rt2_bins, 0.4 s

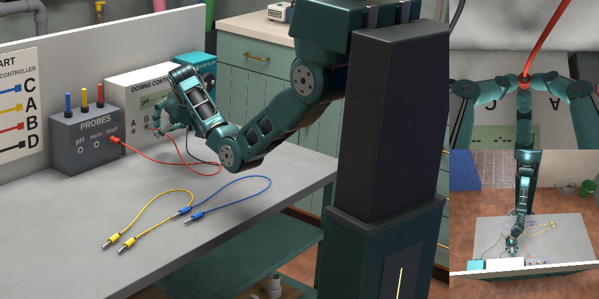R 699 -27 82, 68 15 -71, 16 92 35, 12, tips 0 -15 152, 14 8 152, -10 6 150. Base. Camera -918 1075 849, 71 -59 -39, -62 -78 4

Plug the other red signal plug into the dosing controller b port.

0 138 130 128 128 128 128 255 128 128 128 128 127 128 128 128 128 128 128 128
